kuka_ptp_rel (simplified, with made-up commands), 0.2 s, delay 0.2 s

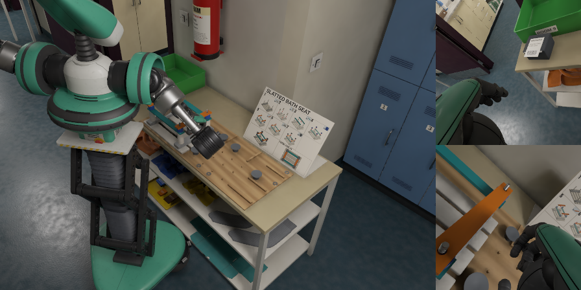R joints -30 49 -12 130 -5 -71 77, 305 -298 146, 2 0 -100, 85 -52 2, 20, tips 17 23 106, 17 71 107, 6 44 74, -10 40 66, -21 39 60. L joints 23 123 -50 138 56 -24 58, 328 378 331, 0 0 -100, -100 -1 0, 96, tips 15 12 123, 21 -106 124, 4 -106 125, -13 -107 122, -28 -104 102. Torso joints 420. Base. Camera -1022 -634 1220, 75 13 -65, 18 -98 2

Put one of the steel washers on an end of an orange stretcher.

R: PTP_REL {A1 -0.10, A2 -3.92, A3 0.17, A4 -0.43, A5 -2.56, A6 -4.83, A7 3.84}
R: GRIP(20.1)
